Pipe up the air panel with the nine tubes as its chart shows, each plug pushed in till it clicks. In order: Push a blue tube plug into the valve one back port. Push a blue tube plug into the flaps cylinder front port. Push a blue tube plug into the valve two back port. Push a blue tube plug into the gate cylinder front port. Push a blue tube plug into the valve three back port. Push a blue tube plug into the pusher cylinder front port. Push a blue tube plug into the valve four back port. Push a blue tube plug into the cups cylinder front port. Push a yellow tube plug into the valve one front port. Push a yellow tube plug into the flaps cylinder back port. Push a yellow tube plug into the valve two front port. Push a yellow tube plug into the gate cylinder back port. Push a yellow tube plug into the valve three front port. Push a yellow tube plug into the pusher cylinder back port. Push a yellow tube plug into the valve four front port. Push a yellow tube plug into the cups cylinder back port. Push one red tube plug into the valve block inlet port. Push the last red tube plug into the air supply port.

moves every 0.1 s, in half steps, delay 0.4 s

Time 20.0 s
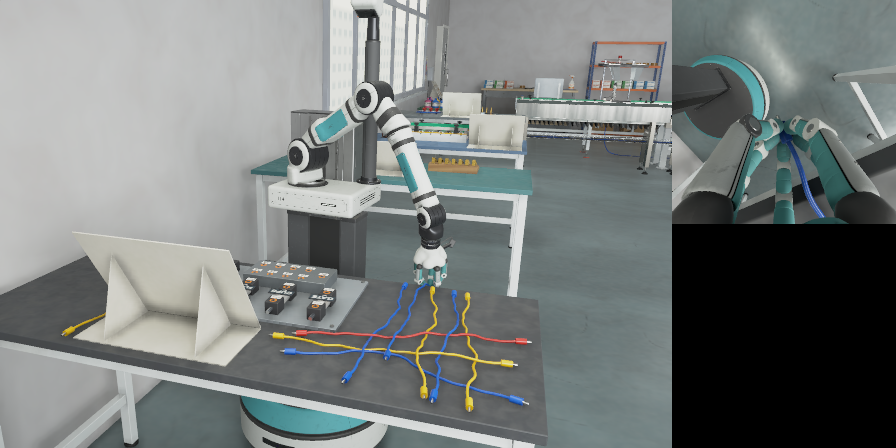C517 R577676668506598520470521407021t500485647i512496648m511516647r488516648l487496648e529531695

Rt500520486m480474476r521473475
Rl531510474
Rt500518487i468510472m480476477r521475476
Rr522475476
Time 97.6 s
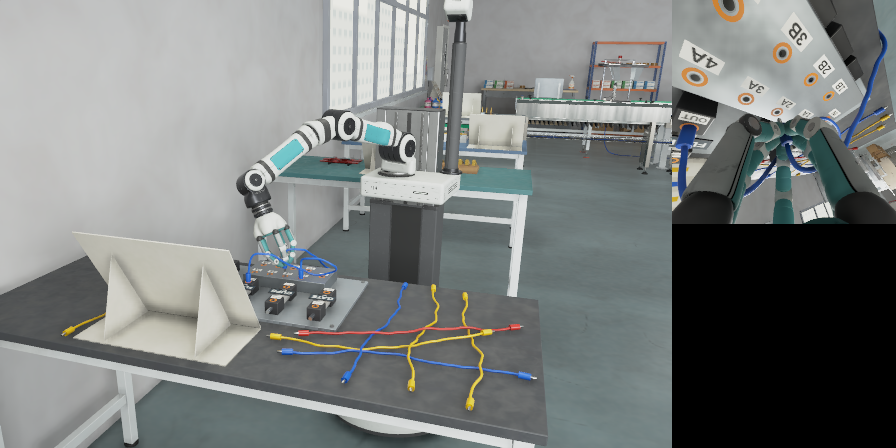C517 R463647642539589476576454454011t500489644i511496646m510511645r491511645l489497646e503556727

hold
hold
R504508500
R507516500
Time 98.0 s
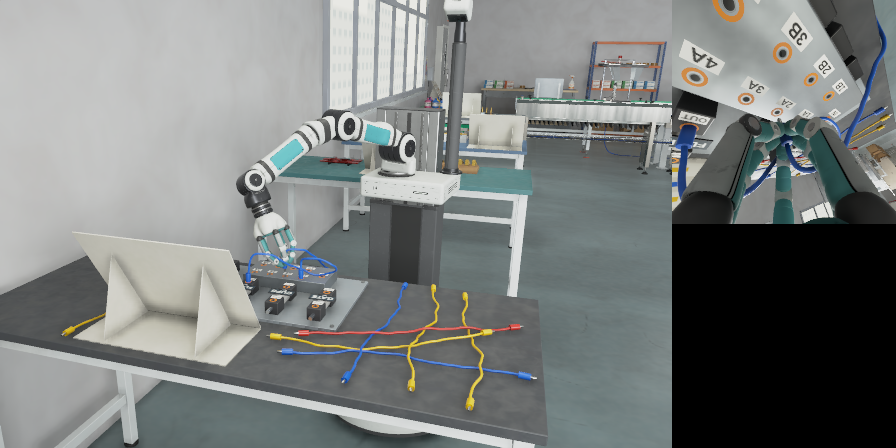C517 R463647642539589476576454454011t500489644i511496646m510511645r491511645l489497646e503556727

R506514501
R502506501
R501504503
R501504503
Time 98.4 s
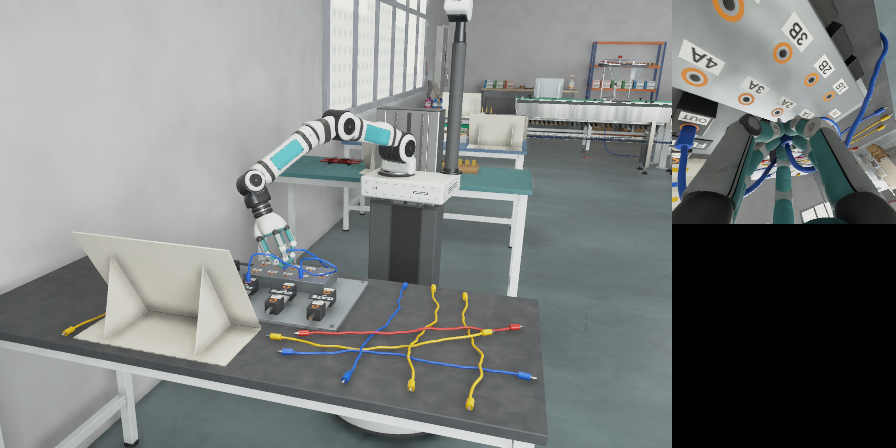C517 R463648642539589476576454454011t500489644i511496646m510511645r491511645l489497646e503557727

R502504501
R502506501
hold
R503504502
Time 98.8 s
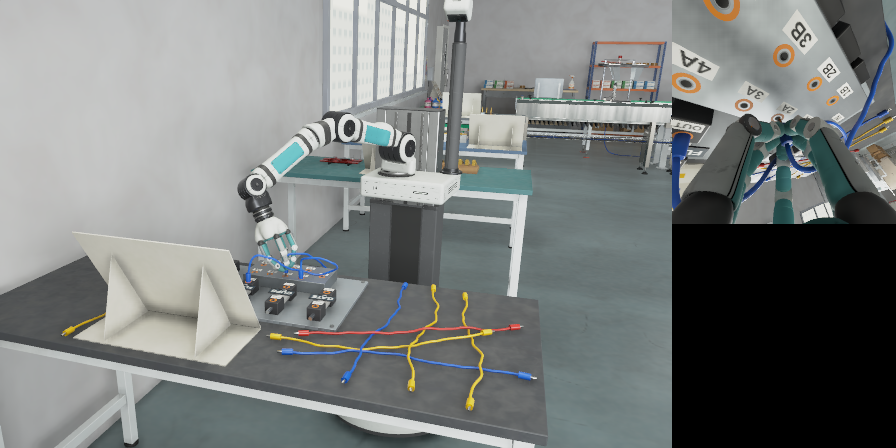C517 R463650642539589476576454454011t500489644i511496646m510511645r491511645l489497646e503557727

hold
hold
hold
hold
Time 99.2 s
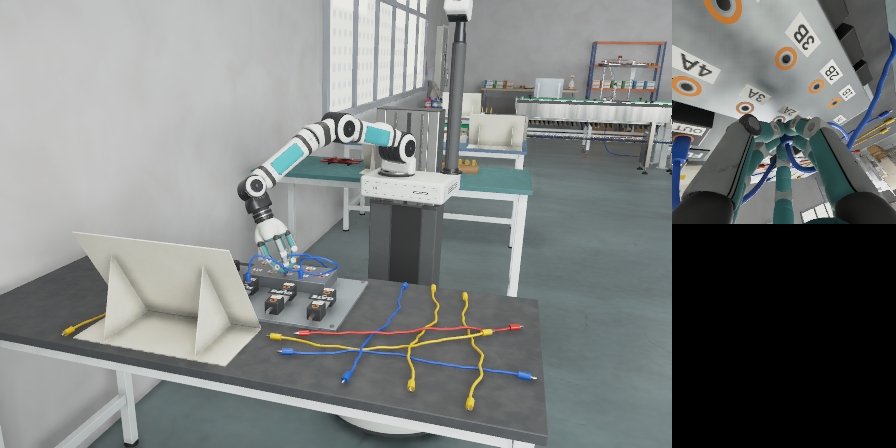C517 R463651642539589476576454454011t500489644i511496646m510511645r491511645l489497646e503558727

R503508502
R503512502
R503512502500500500500
hold
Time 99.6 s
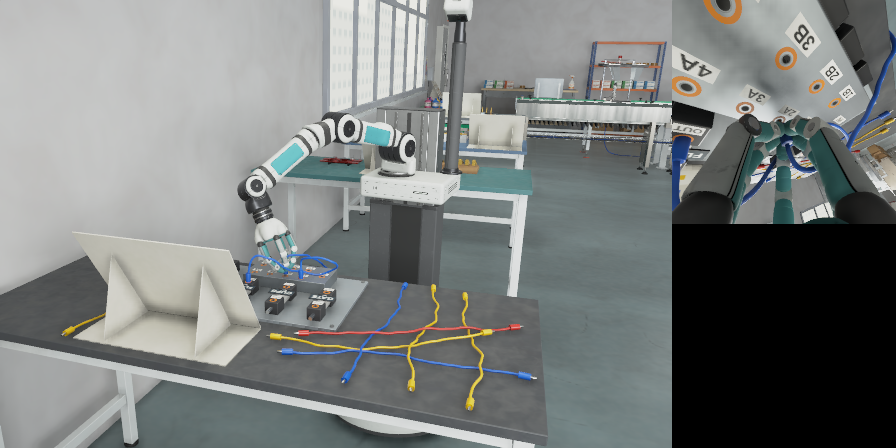C517 R463651642539589476576454454011t500489644i511496646m510511645r491511645l489497646e503558727

hold
hold
R503510502
R503516502
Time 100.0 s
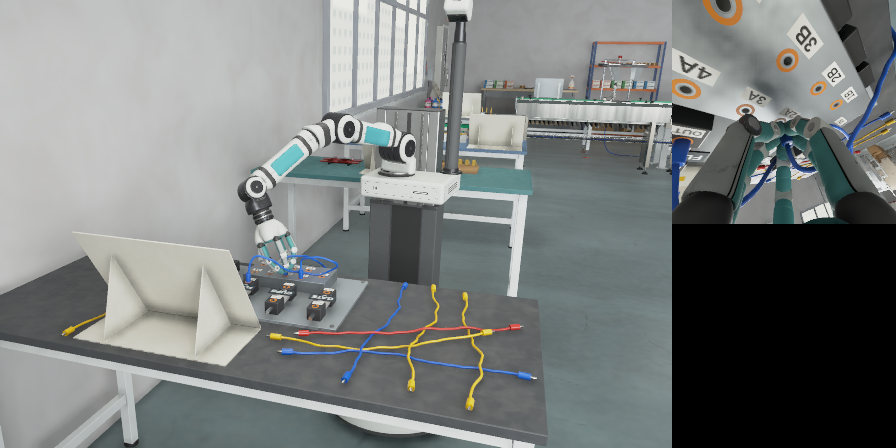C517 R463652642539589476576454454011t500489644i511496646m510511645r491511645l489497646e503558727

R503520502
R503524502
hold
R506516501
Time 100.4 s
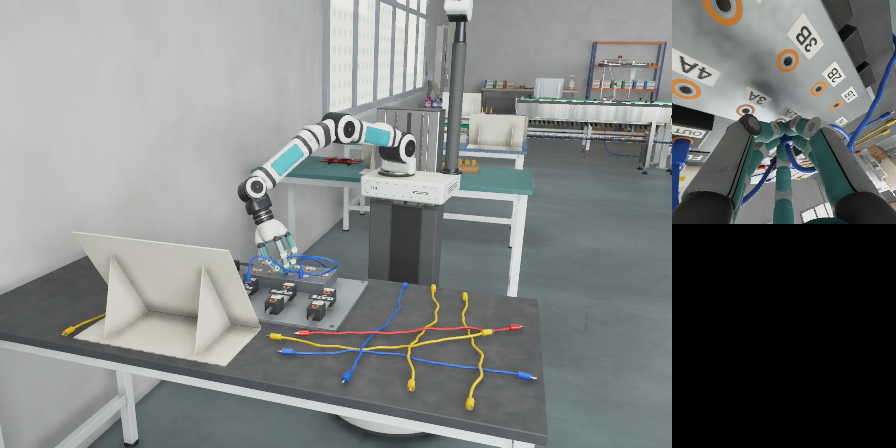C517 R463652642539589476576454455011t500489644i511497646m510511645r491511645l489497646e503559727

hold
hold
hold
R506508501
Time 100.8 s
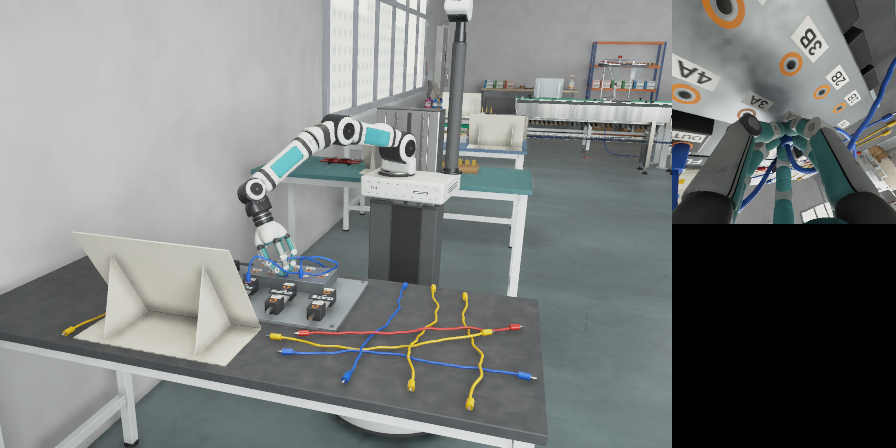C517 R463653642539589476576454455010t500489644i511497646m510511645r491511645l489497646e502560726

R506500501
R506496501
R505492503
R503492502
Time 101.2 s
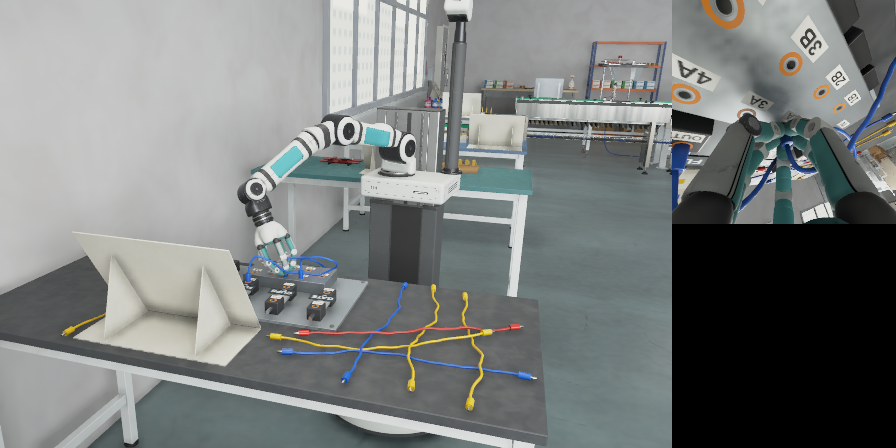C517 R463653642539589476576454455010t500489644i511497646m510511645r491511645l489497646e502560726

hold
hold
hold
hold
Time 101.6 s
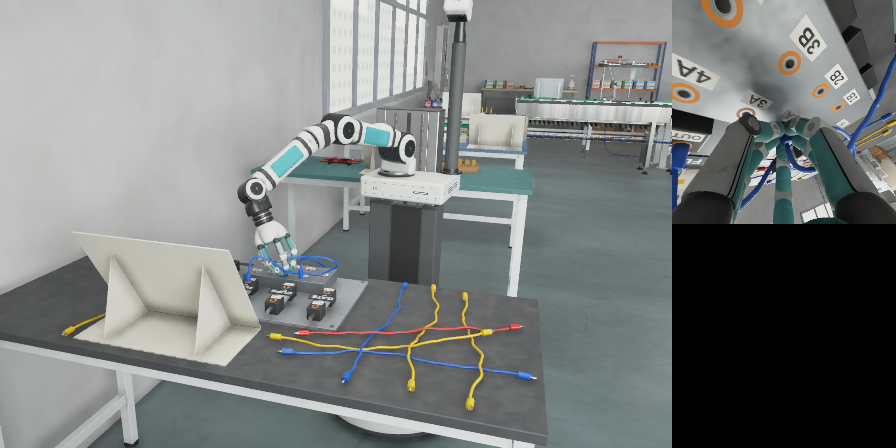C517 R463653642539589476576454454011t500488644i511496646m510510645r491511645l489497646e503558727

hold
hold
hold
hold
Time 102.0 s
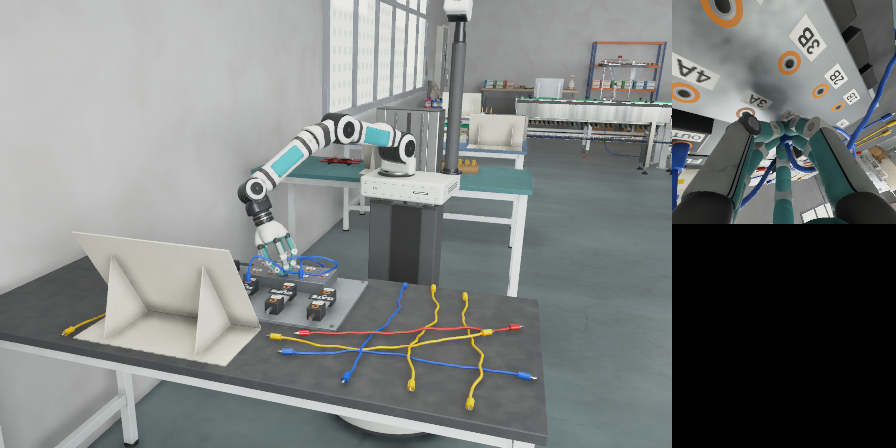C517 R463653642539589476576454454011t500488644i511496646m510510645r491511645l489497646e503558727

hold
hold
R502496501t500519487i469510475m480476477r519475476l531510474
R501498503t500509493i481507485m487485486r513484486l520506484
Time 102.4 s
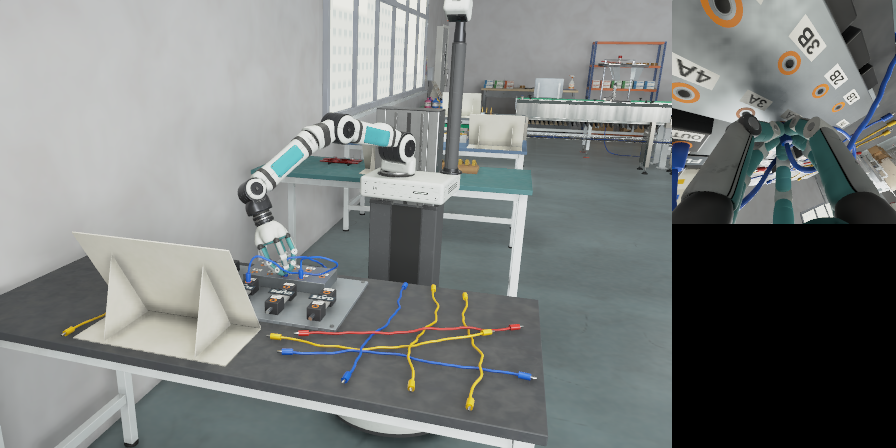C517 R463653642539589476576454454011t500488644i511496646m510510645r491511645l489497646e503558727

Rt500493500i502500496m499502497r500502497l498499496
R501500503t500483502i516495500m507513501r492513501l484494500
Rt500481503i519495501m508516502r490515502l481494501
Rt500484503i517495503m509516503r490516503
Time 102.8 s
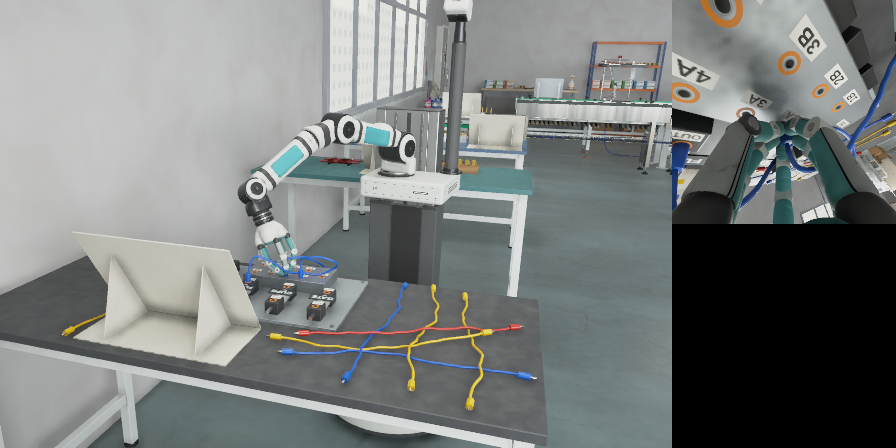C517 R463653642539589476576454454011t500488644i511496646m510510645r491511645l489497646e503559727

Rt500486504i508498502m507512502r492511502l492498502
R502502501t500487504i501499501m505509501r494508501l498500501
R502496501t500487504i499500500
R501488503t500487505m501503501r498502501l501500500
